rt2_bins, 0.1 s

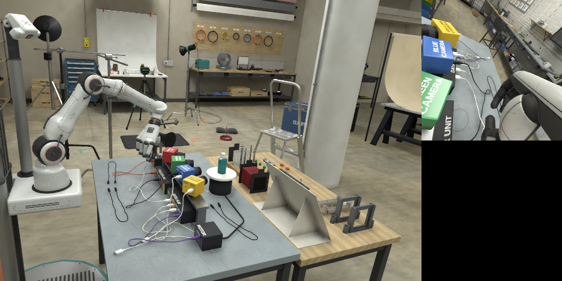R 542 71 175, -4 -3 -100, -56 -83 5, 7, tips 24 46 154, 25 87 156, 9 61 105, -14 57 94, -31 55 84. Base. Camera 189 -1510 836, 38 87 -31, 92 -38 8

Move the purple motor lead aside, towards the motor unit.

0 121 110 124 128 128 130 241 128 128 128 128 128 128 128 128 128 128 128 128 128 128 128 128 128 128
